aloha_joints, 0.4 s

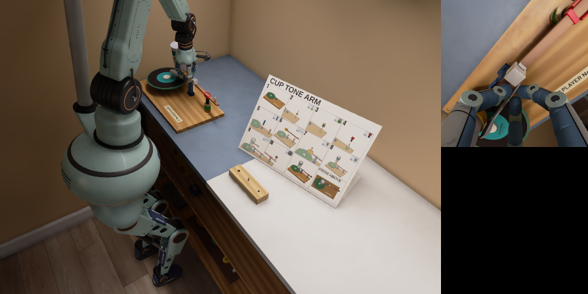R joints -31 15 123 -8 32 -156, 337 209 939, 5 3 -100, -97 -22 -5, 8, tips 0 -12 147, 9 7 146, -10 7 146. Torso joints 271. Base. Camera -249 -906 1716, 41 60 -69, 84 -55 3
[-0.541, 0.259, 2.143, -0.141, 0.567, -2.717, 0.06, 0.000, -0.012, 0.147, 0.009, 0.007, 0.146, -0.010, 0.007, 0.146, 0.271, 0.000, 0.000, 0.000]

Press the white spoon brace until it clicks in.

[-0.541, 0.254, 2.143, -0.139, 0.572, -2.719, 0.10, 0.000, -0.015, 0.146, 0.013, 0.008, 0.146, -0.013, 0.008, 0.146, 0.271, 0.000, 0.000, 0.000]
